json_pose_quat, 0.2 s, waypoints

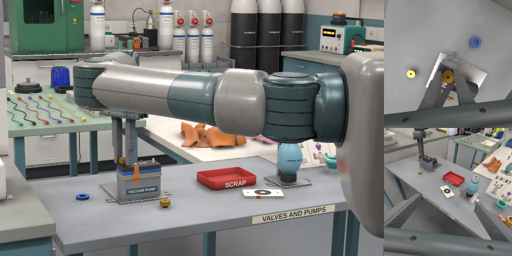R 536 -60 275, 44 74 -51, 85 -53 -3, 128. L 642 589 113, 0 0 -100, 53 85 0, 27. Base. Camera -1016 413 568, 98 0 -22, 0 -100 2
{"right": {"position": [0.536, -0.060, 0.275], "rotation": [0.252, -0.764, -0.416, -0.423], "gripper": 0.128}, "left": {"position": [0.642, 0.589, 0.113], "rotation": [0.000, 0.278, 0.961, -0.001], "gripper": 0.027}, "base": [0.000, 0.000, 0.000]}

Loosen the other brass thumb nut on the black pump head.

{"right": {"rotation": [0.253, -0.764, -0.416, -0.424]}, "left": {"position": [0.642, 0.588, 0.118], "rotation": [0.000, 0.278, 0.960, -0.002], "gripper": 0.038}, "base": [0.001, 0.001, 0.000]}
